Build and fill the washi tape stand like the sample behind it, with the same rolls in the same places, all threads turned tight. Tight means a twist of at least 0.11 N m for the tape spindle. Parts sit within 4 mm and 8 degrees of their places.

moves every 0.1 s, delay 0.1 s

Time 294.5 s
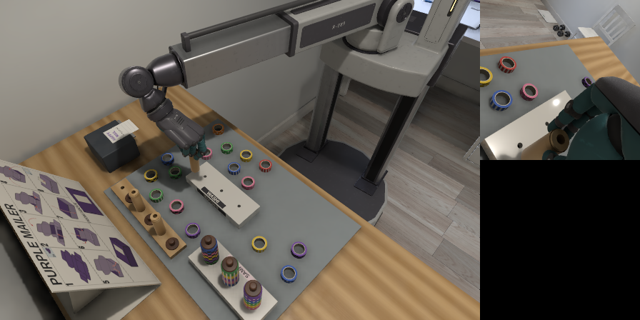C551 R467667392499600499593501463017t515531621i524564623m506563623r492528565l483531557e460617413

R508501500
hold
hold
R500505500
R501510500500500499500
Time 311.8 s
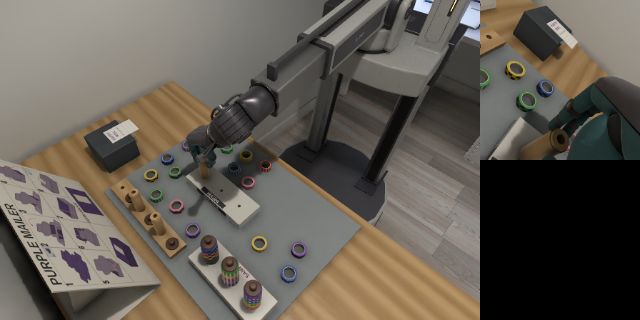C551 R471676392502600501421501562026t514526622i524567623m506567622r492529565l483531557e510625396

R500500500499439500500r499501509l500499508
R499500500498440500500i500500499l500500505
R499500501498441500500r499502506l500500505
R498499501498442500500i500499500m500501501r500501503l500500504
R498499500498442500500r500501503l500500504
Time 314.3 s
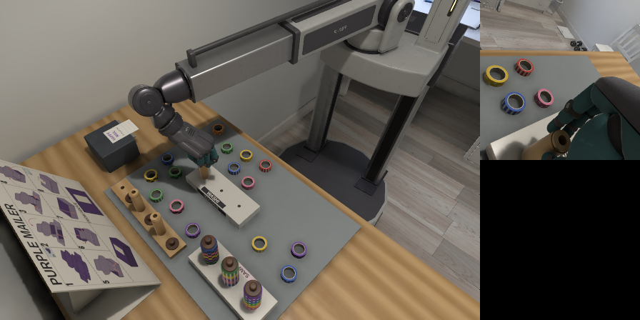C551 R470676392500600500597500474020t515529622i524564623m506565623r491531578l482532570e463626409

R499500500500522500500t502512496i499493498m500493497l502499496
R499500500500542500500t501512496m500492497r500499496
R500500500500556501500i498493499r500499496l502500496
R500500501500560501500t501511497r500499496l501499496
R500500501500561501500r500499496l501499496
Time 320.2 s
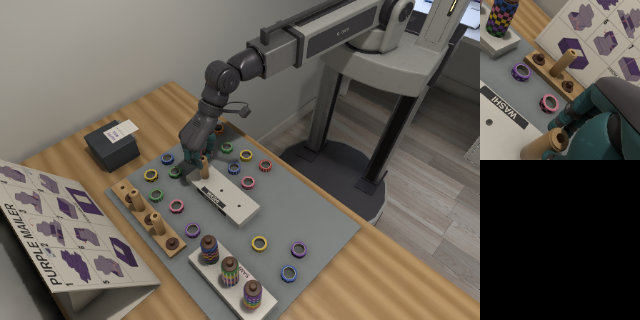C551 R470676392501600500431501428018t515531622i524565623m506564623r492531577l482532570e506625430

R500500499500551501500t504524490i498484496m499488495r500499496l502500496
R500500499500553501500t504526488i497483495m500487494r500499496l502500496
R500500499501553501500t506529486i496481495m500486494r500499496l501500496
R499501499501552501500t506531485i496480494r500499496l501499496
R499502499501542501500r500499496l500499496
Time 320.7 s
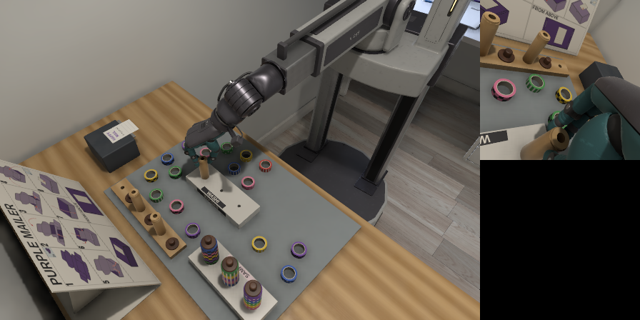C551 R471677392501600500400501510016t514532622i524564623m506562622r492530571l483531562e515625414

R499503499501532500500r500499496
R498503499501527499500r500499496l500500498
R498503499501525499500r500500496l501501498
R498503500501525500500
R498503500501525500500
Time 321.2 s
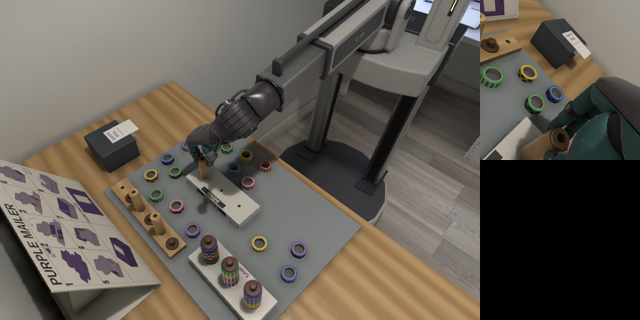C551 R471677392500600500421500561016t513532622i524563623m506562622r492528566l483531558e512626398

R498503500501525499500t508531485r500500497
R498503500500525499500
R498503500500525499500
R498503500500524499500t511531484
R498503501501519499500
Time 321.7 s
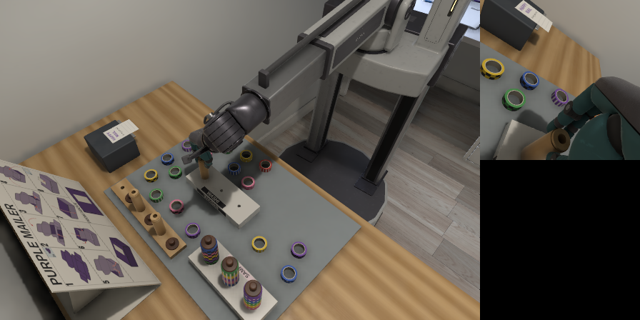C551 R471677392500600500454500589015t510532621i525562623m506562622r492529565l484531557e504626389

R499503501501513499500
R499500500500500500500t514532484m499485493
hold
Rt515532484
hold
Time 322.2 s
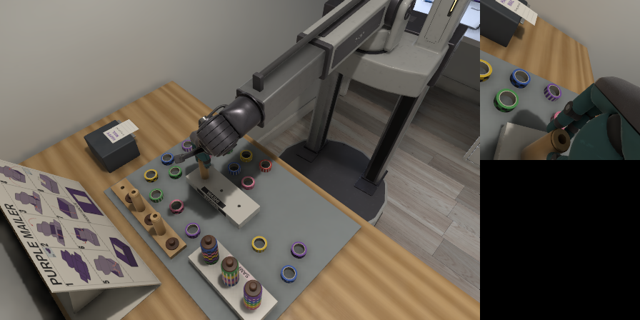C551 R471677392500600500463500593015t510532621i525562623m505562622r492529565l484531557e501626386

hold
Rt515530486i496483495m500486494
R499501500500499500500t508515495i498492498m500493497r500500499
R499501500500498500500t499500500i500499500m500501500r500500501l501500500
R499500500500498500500t500499500i500501500r499500500l499500500
R499500500500498500500i500501500m500501500r500500499l499500500
R499500500500498500500t501500500i500501500m500501500r500500499l500500501
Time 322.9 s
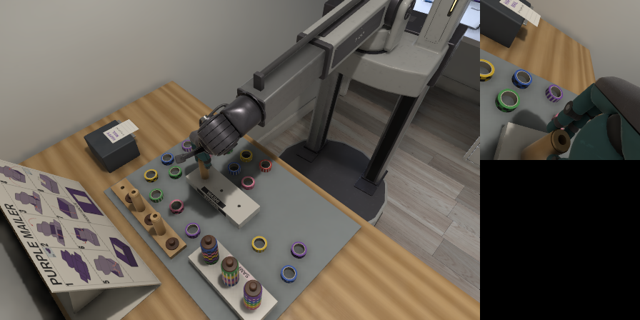C551 R471677392500600500460500592019t509530622i525563623m505564623r492528565l483531557e501626387

R499500500500497500500t501500500i500502500m500501500l501500500
R499497500500497500500t502495499i500508500m500505500r500500501l501500502
R499492500500497500500t504491500i500509500m500509500r500500505l500501505
R499477500500493500500t505491500i499507500m501509500r499502509l500500506
R498461499500486500500t503496500m501505500l499501510
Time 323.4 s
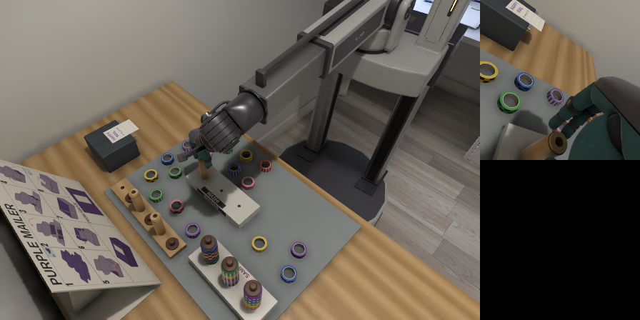C551 R470674392500600500455500589033t512524621i525571623m505571623r492529568l483531560e502625387

R493450496500475499500t502500500m501501500r499501505l499501506
R486446492500466499500r500501503l500500503
R477453488500461500500r500501503l500501502
R470465484500459501500l500501502
R464479481500459500500l500501504
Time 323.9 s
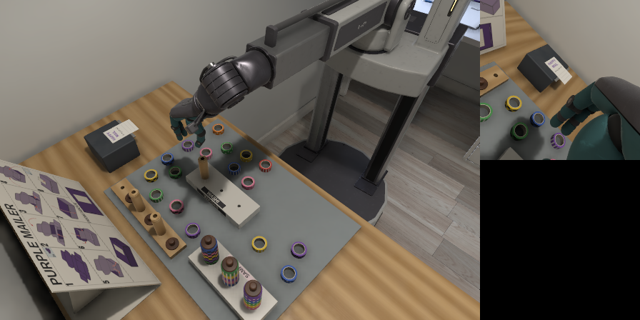C551 R464650388501600500416501554036t515522622i524573623m506573623r492531576l482532567e505604394

R461491479500459500500r500500501
R460502478499458500500l500500502
R460511478499458500500
R461519479498459500500l500500501
R462526479498459500500
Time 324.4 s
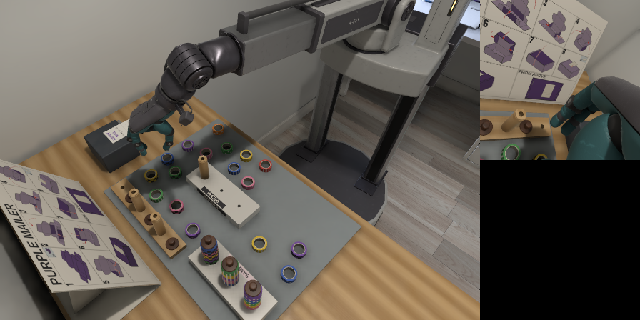C551 R444648377501600502402501482036t515522622i524573623m506573623r492531578l482532570e491600401

R463535480498459500500
R466543482498462500500
R476542488498471500500
R487535493499480500500
R495521497499490500500
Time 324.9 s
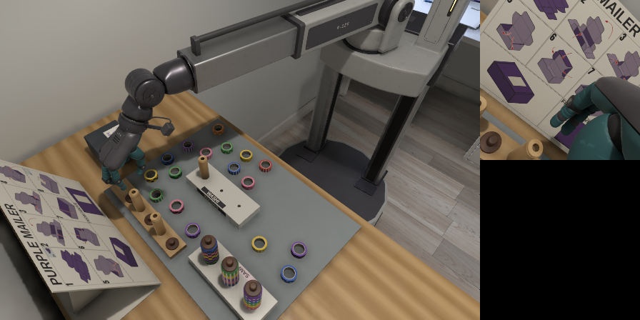C551 R428666369501600501431501428036t515522622i524573623m506573623r492531578l482532570e466615405

hold
hold
hold
R501509499500500501500t500503500i500493499m500497500
R501518499t500506500i500492499m500494500
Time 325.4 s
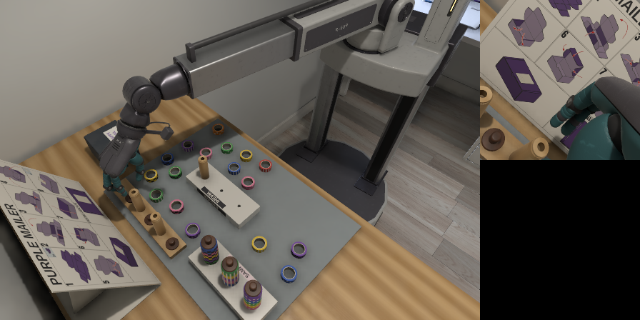C551 R428670368500600500435500424036t515522622i524573623m506573623r492531578l482532570e463620406

R501521499t500509500m500491500
R501519500t500510500i500497500
R501515500t500503500i500498500
R500510500t500498500i500502500
Rt501505498i499498500m500497499r500500498l500500499
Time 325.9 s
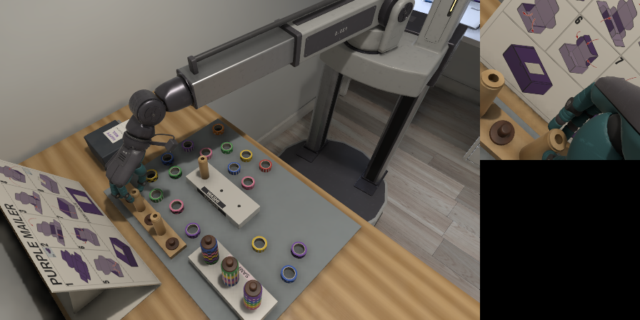C551 R428679368500600500435500424020t515530622i524566623m506565623r492531578l482532570e464628406

Rt502515495i499494499m500493498r500499496l501499497
Rt502520493i499491498m500490496l502499496
Ri499491498r500499496l502499496
R500498500500498500500t502518493i498489497m499489495r500499496l502500496
R502487500500494500500r500499496l501499496
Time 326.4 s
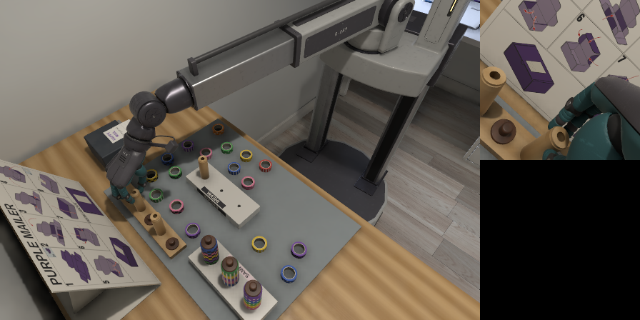C551 R428680368500600500435500424017t515532621i524566623m507563623r492530574l483531566e464629406

R507474501500487500500m499489496r500499496l501499496
R519471504500476500500m500490496r500499496l501499496
R532476507500465499500i499490498r500499496
R537484508500459499500r500499496l500500498
R537490508500458499500r500499496
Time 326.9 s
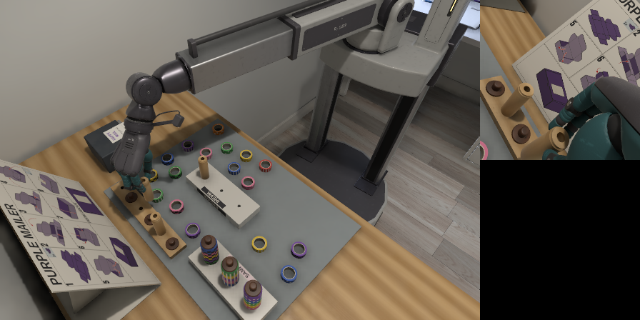C551 R438669370499600500470500404017t515532621i523565623m506563622r492529569l484530560e464620411

R535495507500458499500
R534497507500458499500r500500496l500501499
R534499507500458499500
R534499507500457499500
R535500506501457499500
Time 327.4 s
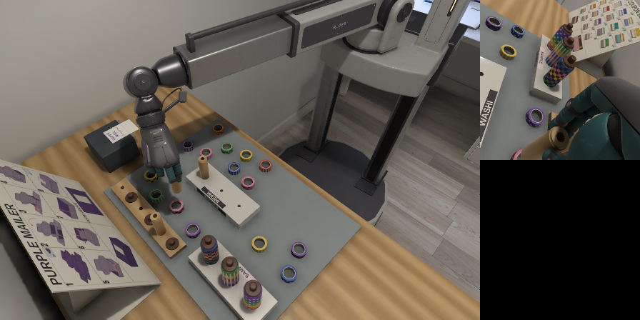C551 R456666374498600499544500410017t515532621i524565623m507563622r492528565l483531557e462617412

R536501507501458499500
R539502508501458498500
R541502508501459498500
R538502507501467499500
R532502506501476499500
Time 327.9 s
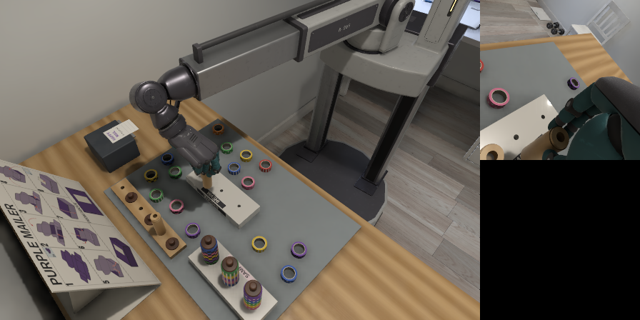C551 R476667378499600499593500463017t515532621i524565623m507563622r492528565l483531557e467617401

R519502504501486499500
hold
hold
R500500500
hold
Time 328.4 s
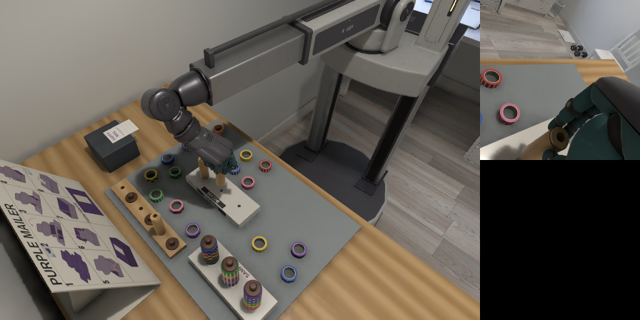C551 R483668379500600499598500479017t515532621i524565623m507563622r492528565l483531557e474618397

R500500500
R499503500
R499508500501500500500t501518493r500501498l501500500
R500512500
R500513500
R499511500
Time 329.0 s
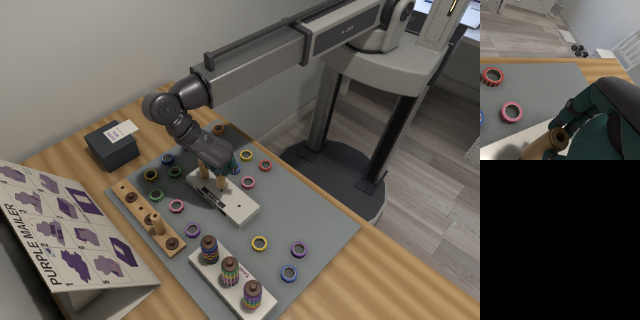C551 R483670379500600500598500479017t515532621i524565623m507563622r492529564l483531557e474621397

R499509500
R499507499
R499506498
R499505498
hold
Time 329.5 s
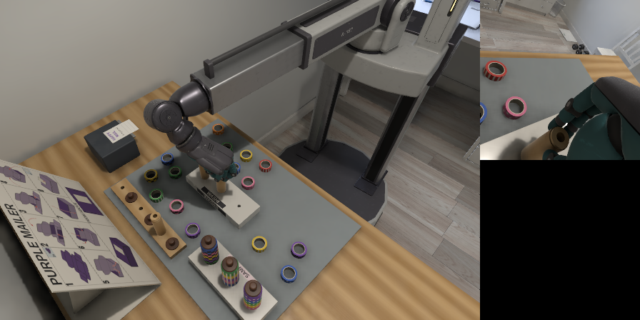C551 R483675379500600500598500479017t515532621i524565623m507563622r492529564l483531556e474625397

hold
R500501500500509500500t501517494i499491498m499491497
R500501500500519500500t501515495i499492498m499493497
R500501501500536501500t501514496i499493499m499493498
R501501502500550501500t502513496i499494499m500494498
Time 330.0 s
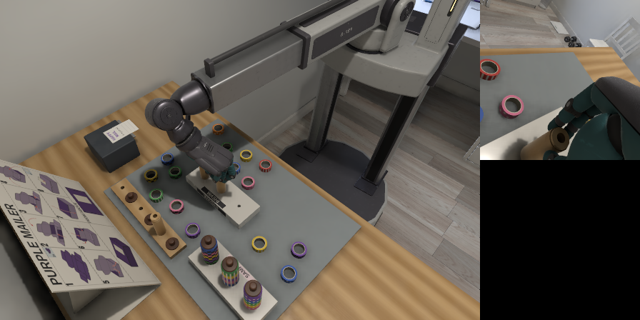C551 R482676379500600501594500467017t514531621i524564623m506562622r492529564l483531556e474625400

R501501502499557501500t502512496m500495498
R501501501499558500500t504512496i499495498
R501501501499559500500
R501501501499559501500t506511497i499496499
R501500501500559501500
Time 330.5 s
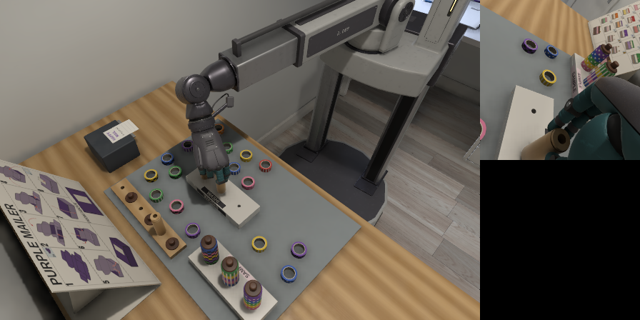C551 R482676379500600501527501404017t512531621i524564622m506562622r492529564l483531556e491625419

R501500500500559501500
R502500500499558502500t505510497
R502500499499557502500m500495498
R502500499499557501500
R501500498500558501500
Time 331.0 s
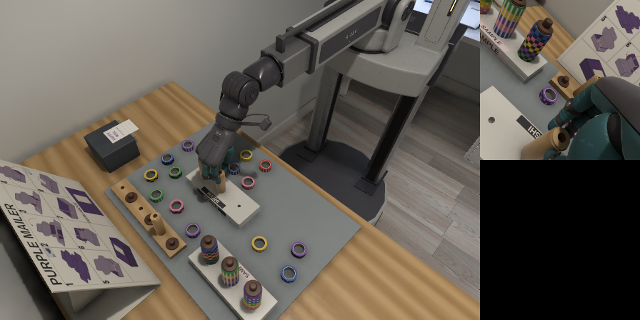C551 R483676380501600501430501428017t514532621i524566623m506563622r492529564l483531556e517625419

R500500498500559502500
R500500498501559502500
R500500498501559501500
R499500498500559501500t503509497i498493498
R499500498500559501500
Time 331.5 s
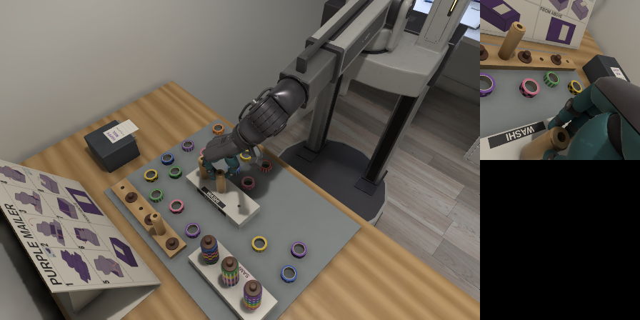C551 R483676380501600500403501524018t514532621i524566623m505563622r492529564l483531556e525625397

R498500498501559500500
R498500498501559500500
R498500499501556500500
R498500499501538500500
R498499500
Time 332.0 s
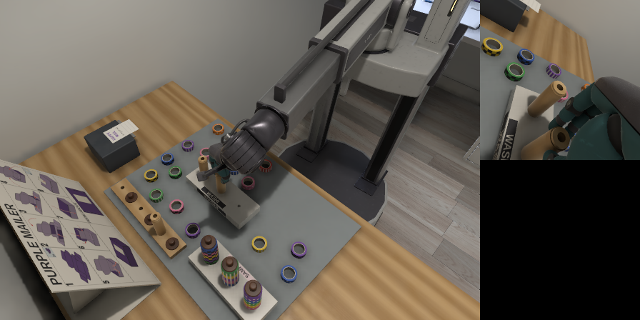C551 R483676379499600500471500596018t514532621i523566623m505563622r492529564l483531556e510625374

hold
hold
Rt503508498i499495499m501496499
R499500500500497500500t501503500i500498500m500499500r500500499
R499500501500491500500t500499500i500501500m500501500r500501500
R498500501500483499500r499500500
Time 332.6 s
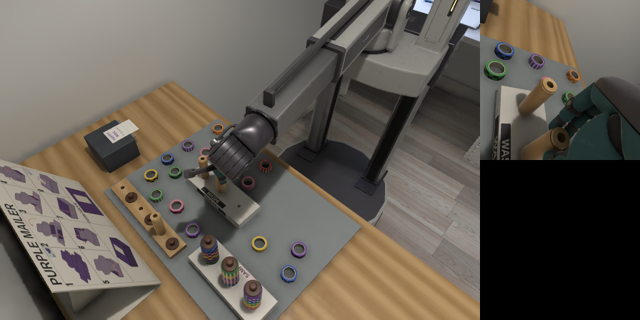C551 R483676379499600500483500599019t514531622i523566623m506563623r493529564l483531556e506626372

R498500501500466499500i500501500r499500500
R499500501500450500500t500500499i500501500m500501500r500500499
R500500501500442500500r500500499
R500500501500440500500
R500500501500440500500i500499500
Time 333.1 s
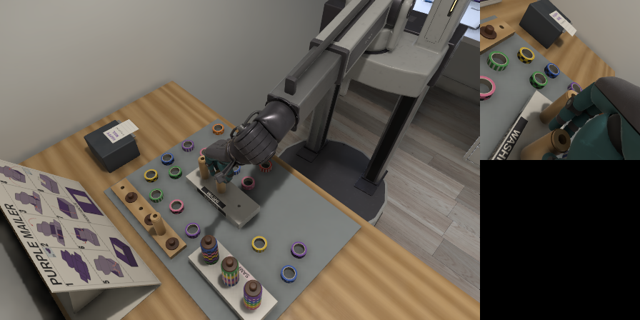C551 R483676379501600500426500567023t514529621i523567623m506565623r492529565l483531557e520625384

R500500501499440500500i500498500
R499500500499440500500
R499500500499440500500
R499499501499441500500
R499499501498442499500
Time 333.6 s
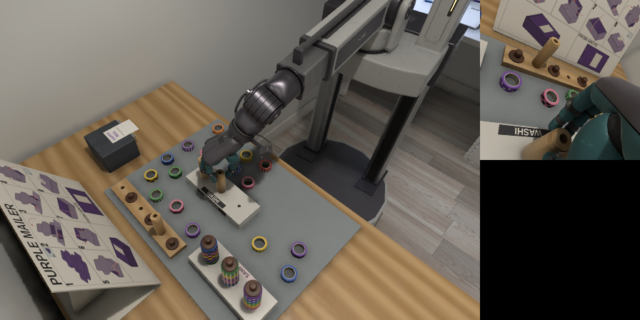C551 R483676379501600502406501466022t514529621i524566623m505565623r492529565l483531557e524625410

R499500500498442499500m500500499
R498500500499441499500
R499500500499440499500
R499499499499440498500i500498499
R499499499499440498500m500499500
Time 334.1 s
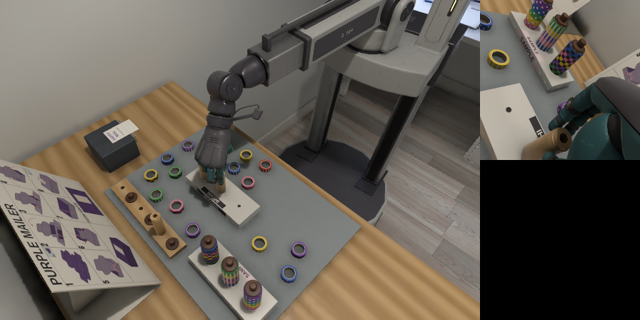C551 R483676380499600502483502401022t514529621i524566623m505566622r492529565l483531557e504625422

R499499499499440498500
R499500499500439498500i499499500
R499500499501439498500
R499499499501440498500i500500501
R499499499501442498500t500500501
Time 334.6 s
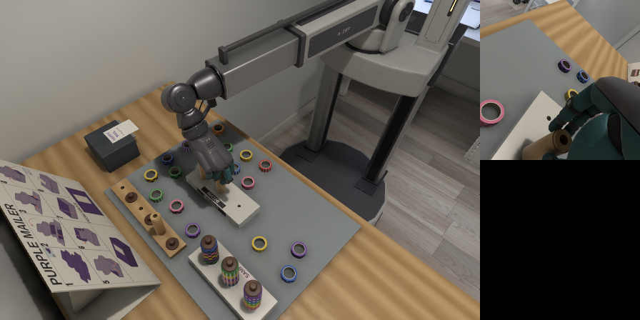C551 R483676379498600500579502438022t514529621i523565622m505565622r492529565l483531557e479625409

R499499499501461498500
hold
R500500500501497499500i500500499
Rt500501499
Rt501502500i500498500m501501501r499502513l499501513
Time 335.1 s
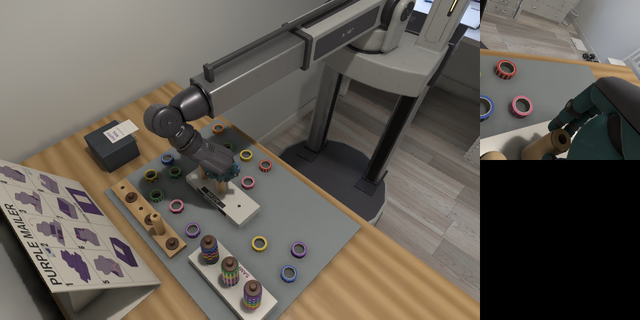C551 R483676379500600500599500490022t514528622i523565623m505565622r492529565l483531557e474625394

R499499500500502500500t501500500m501497501l499502514
R499499501500503500500
R500500501500504500500i500499500m500495500
R500500501500504500500t501505499i500497499m500499499
R499500501500505500500t501510497i499495499m500497498r500499497l501499498
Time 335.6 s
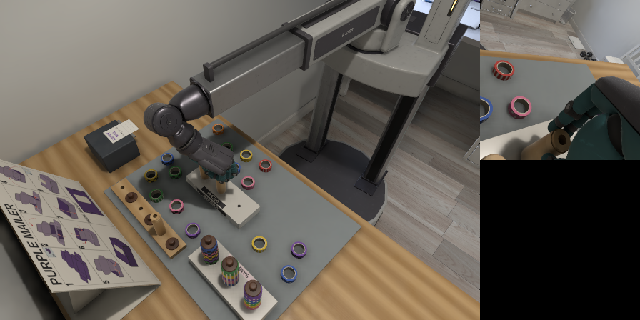C551 R483676379500600500599500486021t515528622i524564623m506564623r492531578l482532570e474625395

R499500500500509500500t502514496i499494498m500496497r500499496l501499496
R499500500500526500500t501510497i499495499r500499496l502499496
R500500501500546501500t501507498i500496499m500496498r500499496l502499496
R500500501500557501500t501507498i499495499r500499496l501500496
R500500501499560501500t502509498m499495499r500499496l501499496
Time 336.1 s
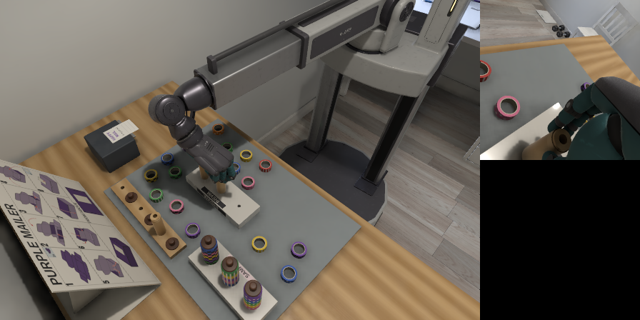C551 R483676379500600501587501451019t514530621i524564623m507564622r492530574l483531565e476625405

R500500500499561501500t502510497i499494499m499494498r500499496l501499496
R500500501499561501500r500499496l501500496
R500500501499561501500t502510497r500499496
R500500501499561501500r500499496
R500500500500560502500r500500496l500500499
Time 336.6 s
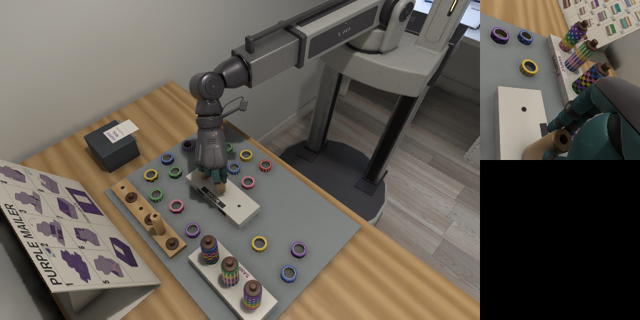C551 R483676380501600501497501400018t514531621i524564623m506565623r492528569l484530559e499625422

R500500500500558502500
R500500500500557502500
R500500500500557502500
R500500500501559502500i498492498m500493497r500500497l500501500
R499500500501560501500
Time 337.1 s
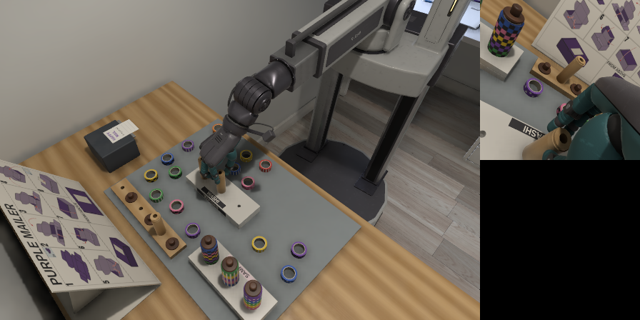C551 R483676379501600500412501453018t515531621i524564623m506565623r492528566l484530557e522625414

R499500500501561501500
R499500500501561501500
R499499500501561501500
R499499500501560501500
R499500500501560500500m500495499r500501498
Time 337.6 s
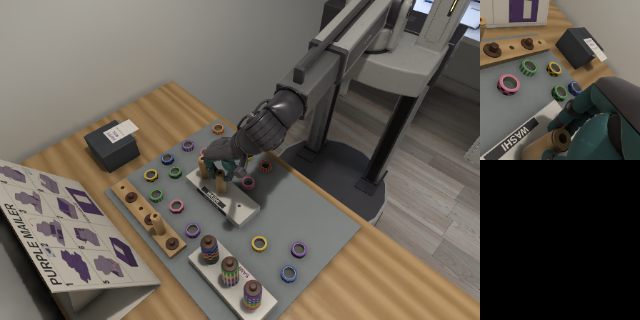C551 R483676379500600499417501556018t516531621i524564623m506564622r492528565l483531556e522625388

R500500500501560500500
R500499500501543499500
R499499501501520499500
R500499501t500509497
Rt500507498i499495499m500497499
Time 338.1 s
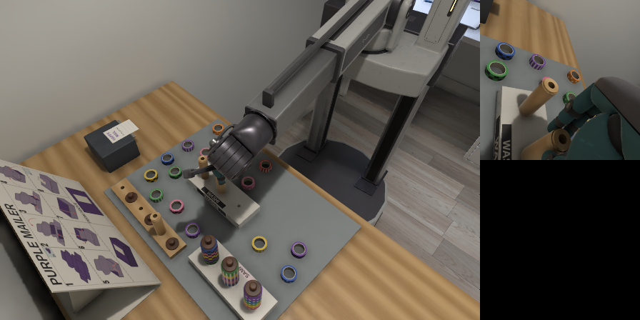C551 R483676379500600500485500599018t515530622i524563623m506564623r492529564l483531556e506626372

Rt500507498
R500500500500498500500t500503499i500498499m500499499r500500499
R500500500500497500500t500501500i500499500m500500499r500499500l500499500
R500500501500493500500t500499500i500501500m500501500r499500500l500500499
R500500501500487500500r500501500l500501500
R500500500500471500500t500499500i500501500m500501501r500501500l500501500
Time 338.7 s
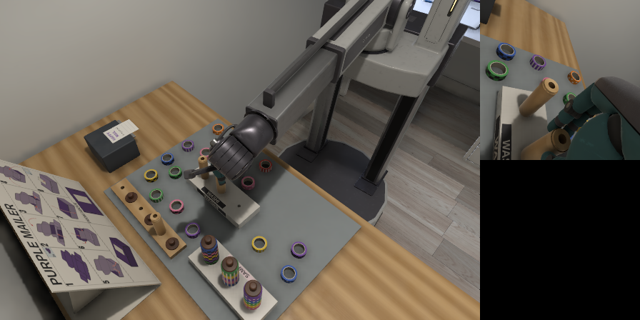C551 R483676379500600501481499598021t515529622i524565623m506565622r492528564l483531556e507626373

R500500500500454499500t500499500i500502500m500502500
R500500501500443499500
R500499501500440500500
R500499501499439500500m500501500r500500502l500500502
R499500501499439500500r500500503
